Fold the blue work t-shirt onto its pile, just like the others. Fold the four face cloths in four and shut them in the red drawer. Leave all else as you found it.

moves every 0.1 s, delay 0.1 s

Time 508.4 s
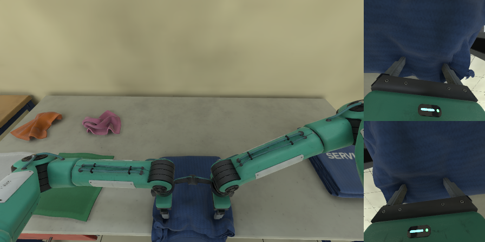C546 R532667300500600500502500600100e615574314 L485667301501600501498501400100e393615303 E500546

R500501496 L500500495
R500500494 L500501493
R499500493 L500501492
R499500491 L500501491
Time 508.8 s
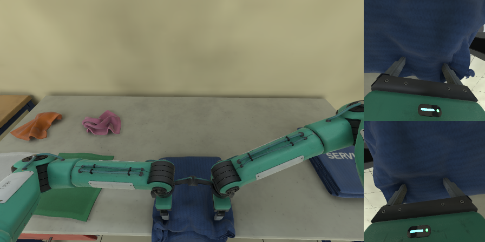C546 R532667299500600500502500600100e615575314 L485667300501600500498500400100e393615303 E500546

R499501490 L499501490
R500501490 L499500489
R500500489 L500501488
R500500492 L500501491
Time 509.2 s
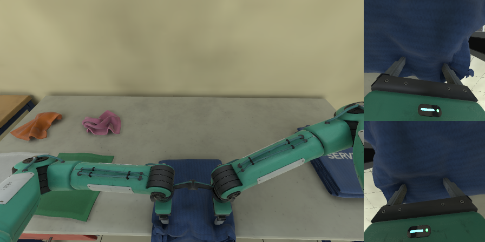C546 R532667295500600500502500600100e614577314 L485667296501600501498501400100e393617302 E500546

hold
hold
hold
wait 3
R499496499 L500496499
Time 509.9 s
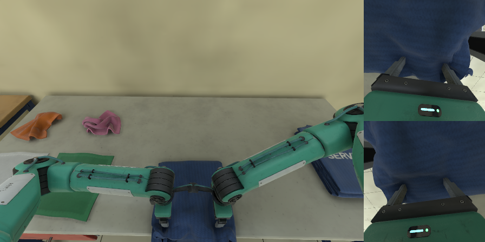C546 R532667294500600500502500600100e614577314 L485667295501600501498501400100e393617302 E500546

R499491499 L500491499
R499486500 L500486498
R500482500 L500482499
R501477499 L499477499
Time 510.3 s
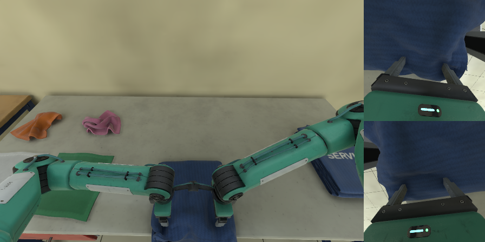C546 R532662294500600500502500600100e615574314 L485662295501600500498500400100e394615303 E500546

R503473499 L497473500
R505468499 L495468499
R506466500e510472496 L494466500
R504477499e505479498 L496477499
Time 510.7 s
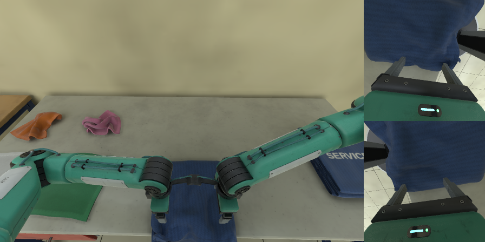C546 R533650294500600500502500600100e619565312 L484650295501600500498500400100e393611306 E500546

R501491499e502492499
R500499499e500502499
hold
hold
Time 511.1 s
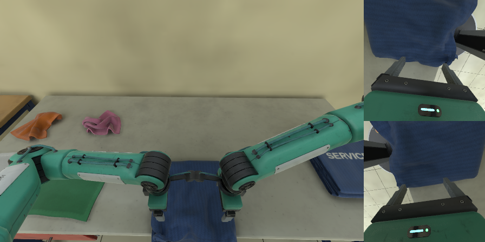C546 R534648294500600500502500600100e619563312 L483648295501600500498500400100e393610307 E500546

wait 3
R499500500
hold
R499499499
hold
hold
B498500500
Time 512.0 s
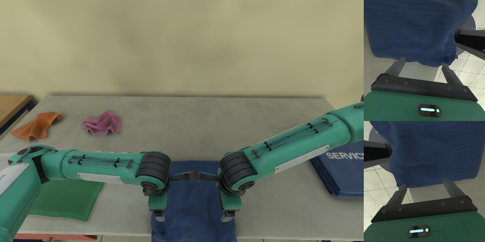C546 R534647294500600500502500600100e619563312 L483648295501600500498500400100e393610307 E500546

B491499500
B481498500
L500499497 B470497500
B461497500
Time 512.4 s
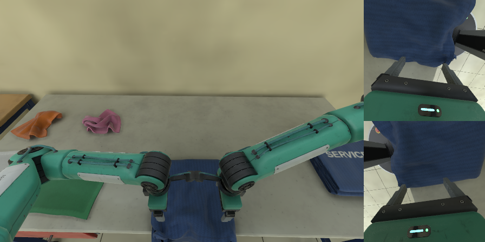C546 R534648293500600500502500600100e619563309 L483648294501600500498500400100e394610303 E500546

B452496500
B445495499
B439494499
B435494500
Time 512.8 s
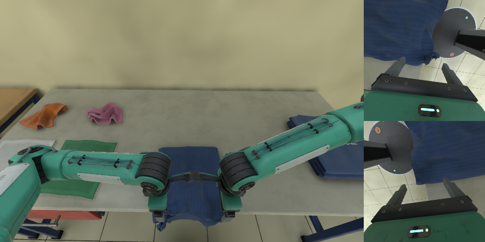C546 R534647293500600500502500600100e619563308 L483648294501600500498500400100e394610303 E500546

B431494500
B429494500
B429494499
B430494500
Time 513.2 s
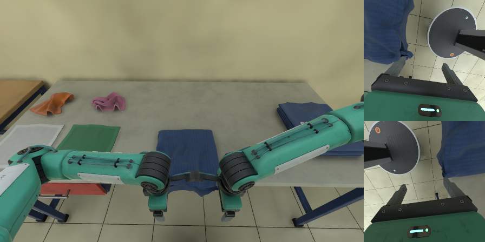C546 R534647294500600500502500600100e619563312 L483648295501600500498500400100e393610307 E500546

B433494500
B438494500
B444495499
B451495499
